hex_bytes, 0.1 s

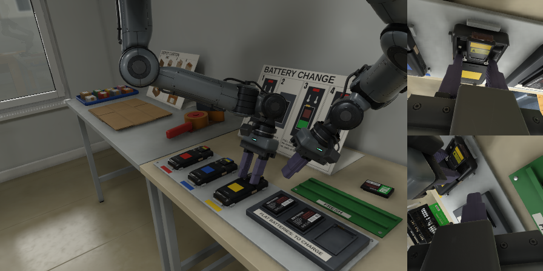R 190 417 687, -58 80 16, 82 56 14, 0. L 93 452 733, -35 90 -25, 58 0 -82, 38. Base. Camera 489, -3 40 92, 100 8 0

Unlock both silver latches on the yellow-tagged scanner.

800800800800800800FF380080080080080080098D800800800
